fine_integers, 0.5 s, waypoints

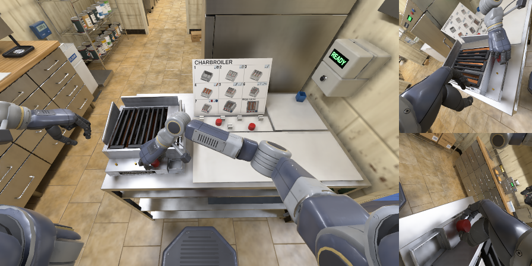R 393 184 83, 20 14 -97, -54 84 1, 28, tips 12 25 123, 25 66 125, 3 70 125, -10 43 56, -22 42 51. L 404 401 238, 0 -1 -100, -76 65 -1, 25, tips 15 -27 125, 24 -66 126, 7 -67 125, -10 -40 66, -21 -39 60. Base. Head 0 52. Camera 107 2 646, 61 0 -79, 0 -100 0
39310,18410,8267,-8175,27889,1128,2843,1195,2469,12337,2483,6608,12517,305,7014,12485,-1001,4277,5636,-2189,4210,5117,40373,40097,23781,13126,-28491,125,2455,1497,-2699,12472,2387,-6625,12575,684,-6683,12540,-986,-4010,6589,-2148,-3902,5983,0,0,0,-4,9077

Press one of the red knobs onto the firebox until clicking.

39545,18528,8335,-8117,27883,1167,4495,1337,1620,12382,2396,7686,12533,571,7558,12533,-999,4041,6134,-2092,3956,5603,40438,40115,23739,13124,-28486,113,2508,1498,-2703,12475,2385,-6632,12573,682,-6690,12538,-988,-4010,6590,-2160,-3911,5944,2,-3,3,-9,9071
